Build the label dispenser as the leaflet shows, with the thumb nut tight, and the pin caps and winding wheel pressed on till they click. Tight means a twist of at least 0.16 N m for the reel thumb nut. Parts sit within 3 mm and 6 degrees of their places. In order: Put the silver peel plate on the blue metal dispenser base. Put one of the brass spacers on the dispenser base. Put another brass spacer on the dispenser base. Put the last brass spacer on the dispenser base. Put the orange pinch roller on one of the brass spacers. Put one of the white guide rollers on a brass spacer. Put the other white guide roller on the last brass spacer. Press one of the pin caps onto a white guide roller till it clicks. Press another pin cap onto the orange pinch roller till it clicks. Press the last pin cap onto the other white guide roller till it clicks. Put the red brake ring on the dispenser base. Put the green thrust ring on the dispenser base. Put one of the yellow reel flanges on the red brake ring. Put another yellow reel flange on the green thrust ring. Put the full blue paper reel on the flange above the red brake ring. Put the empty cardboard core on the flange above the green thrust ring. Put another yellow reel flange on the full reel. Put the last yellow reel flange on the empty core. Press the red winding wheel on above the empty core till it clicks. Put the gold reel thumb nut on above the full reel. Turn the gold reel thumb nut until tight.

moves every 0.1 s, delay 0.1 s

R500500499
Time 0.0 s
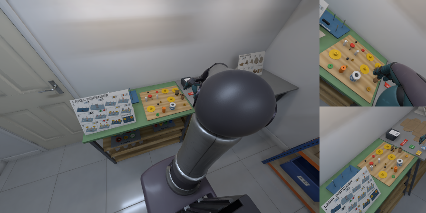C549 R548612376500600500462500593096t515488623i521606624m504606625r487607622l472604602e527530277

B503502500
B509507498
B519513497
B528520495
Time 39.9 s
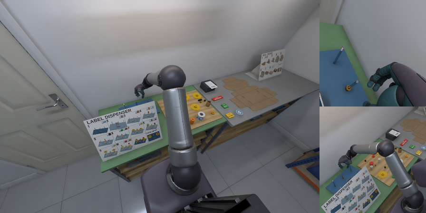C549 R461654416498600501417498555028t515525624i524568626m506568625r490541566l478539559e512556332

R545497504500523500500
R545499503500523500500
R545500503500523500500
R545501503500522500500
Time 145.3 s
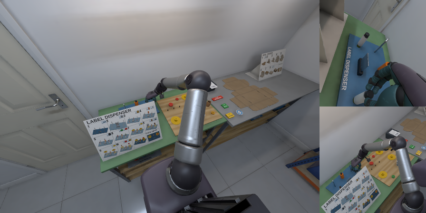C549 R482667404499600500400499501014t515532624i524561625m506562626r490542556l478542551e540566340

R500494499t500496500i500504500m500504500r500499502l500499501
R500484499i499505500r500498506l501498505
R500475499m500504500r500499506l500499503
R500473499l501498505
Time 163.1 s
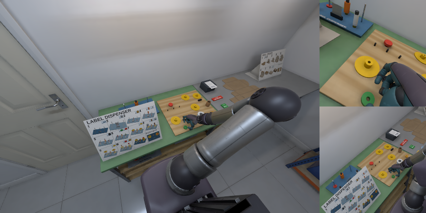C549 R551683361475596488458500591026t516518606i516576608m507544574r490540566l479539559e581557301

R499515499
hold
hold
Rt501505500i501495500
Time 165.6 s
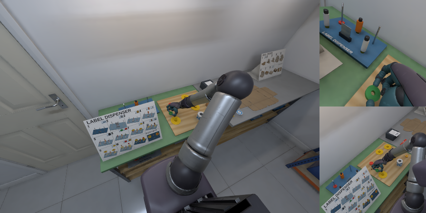C549 R520673385479596482437500578016t517525607i518567608m507545565r490542557l479541552e560555321

R450482539500489500500
R450482539500489500500
R449483539500489500500
R449484539501489500500
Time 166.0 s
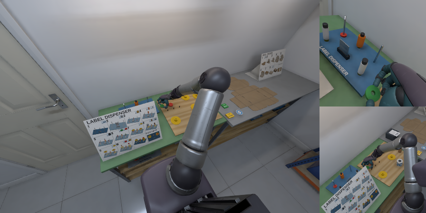C549 R503667400481596480427500569016t517525607i518567608m507545565r490543557l479541552e548558330

R449485539501489500500
R450487539501489500500
R452489538500490500500
R458494531500491500500
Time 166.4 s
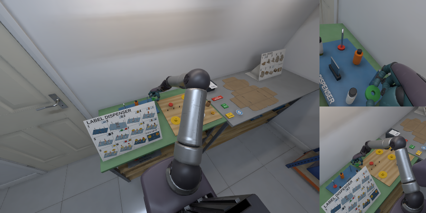C549 R485662414484596477419500558016t517525607i518567608m507545565r490543557l479541552e536565340

R468500524500494500500
R482502513501496501500
hold
hold
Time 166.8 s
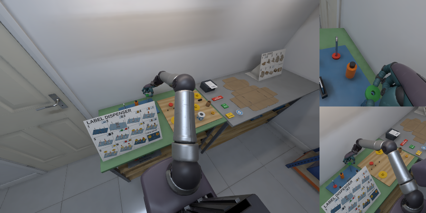C549 R473661423487596476414501551016t517525607i518567608m507545565r490543557l479541552e528575347

R500499499
hold
R500501499
R501512499499500499500
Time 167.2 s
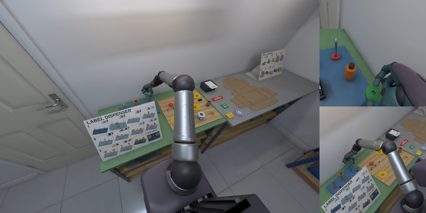C549 R472661423486596476413500550016t517525607i518567608m507545565r490543557l479541552e528576347

R501526499
R501538499
R501543499e495524512
R501545499e497526511
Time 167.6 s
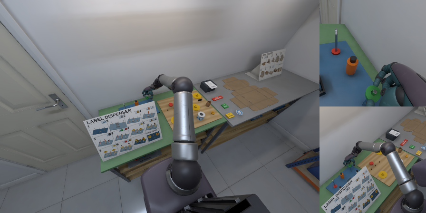C549 R472670423487596475413501550016t517525607i518567608m507545565r490543557l479541552e527580349

R500544499
R501537499
R501528499
R501516499
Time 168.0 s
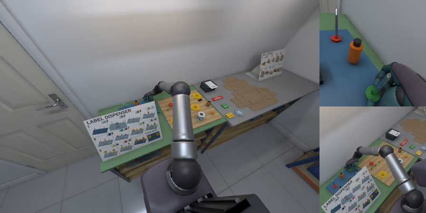C549 R472685423487596475413501550016t517525607i518567608m507545565r490543557l479541552e527589353

hold
hold
hold
Rt500502499
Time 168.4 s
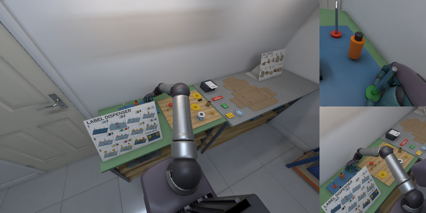C549 R473688423487596475413501550016t517525607i518567608m507545565r490543557l479541552e527591354

Rt500501500i500499500
Rt500499500i500501500
Rt500496501i500503500
hold
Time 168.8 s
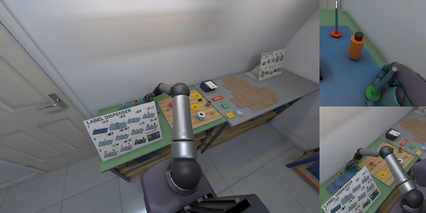C549 R473688423487596475413501550017t517524607i517569608m507545565r490543557l479541552e527591354

Rt500498500i500502500
R500497499t499497499i499505500m500499503r500500502l500499502
R500489499m500499505r500500504l500499503
R500477499i499503499m500499507r500498506l500499503
R500464499m500500506r500499504l501498503
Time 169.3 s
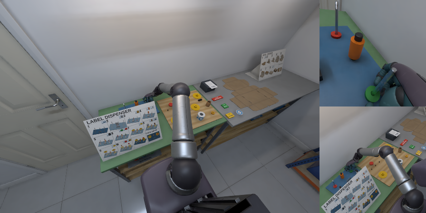C549 R472687423487596475413501550024t517519607i517574608m507544568r490542559l478540554e527591354

R501455499l501498503
R501451499r500500502l501499503
R501452499m500500501
R500459499r500500502
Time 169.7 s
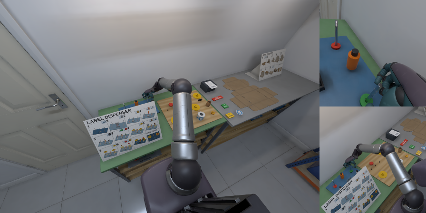C549 R473673423487596476414501550025t516519607i516575607m507544573r490541563l479538557e527582351

R500468499r500499501l500500501
R500481499r500499501
Rl500501501
hold
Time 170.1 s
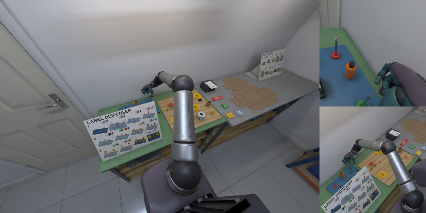C549 R473661423487596476414501550025t516519607i516575607m507544574r490541565l479538559e527576348

hold
hold
R500499499t500498504i500504506m499500505
Rt502491513i501513515m499504523
Rt501480516i503523516m498526543
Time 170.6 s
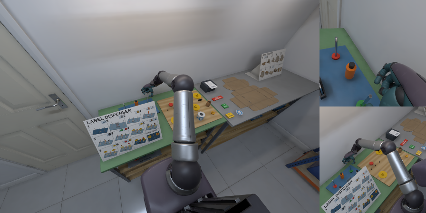C549 R473661423487596475413501550028t516517609i516578612m506543577r490540566l478539560e527576347

Rt498474512i507522510m499552544
Rt498480504i506516502m500551526
Rt498489499i504506499m503536507
Rt499495499i502502499m502518499
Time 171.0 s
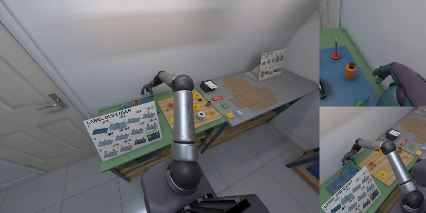C549 R472661423487596475413501550093t516491624i523604625m505594626r490540566l478539560e527576347

hold
Rt500499500
R503494497t500517501i500485501m500488500
R508482494501502499500t500512501i500484501
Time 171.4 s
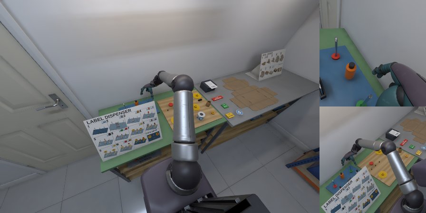C549 R472661423487596475413501550096t515488623i524605624m506606625r490540566l478539560e527576347

R518475486502504498500t500513500i500486500m500487500
R532478474503507497500t500511500i500488500m500488500
R544488464504509496500t500513500i500487500m500488500
R551498459505510496500t500513500i500487500m500488500
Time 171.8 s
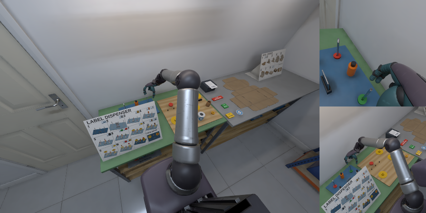C549 R480654418488597479417502555064t515507624i524584625m506588625r490540566l478539560e530567342

R552505458505510495500t500511500i500494500m500488500
R552510459505510495500t500509500i500495500m500490500
R552513459505510495500t500502500i500497500m500495500e520475466
R552514459505510495500t500502500m500497500
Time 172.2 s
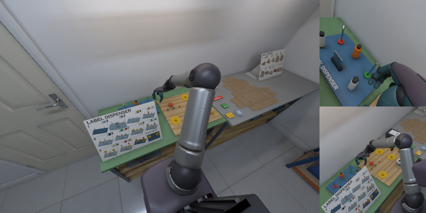C549 R498656404491599487424502565038t515520624i524574625m506574625r490540566l478539560e539553328

R551515459505510495500t500501500
R551515459505510495500t500502500
R551516459504510496500t500503500i500498500m500499500
R551516459504510496500t500501500i500499500
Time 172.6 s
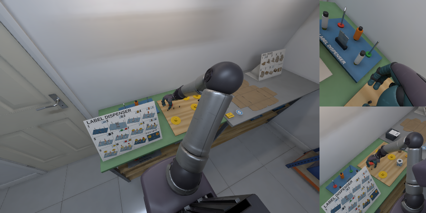C549 R517661391495600494433501574036t515521624i524572625m506572625r490540566l478539560e547546317

R546516463504509496500
R537515470504508496500i500501500
R525512479m500501500
R513507488501503498500
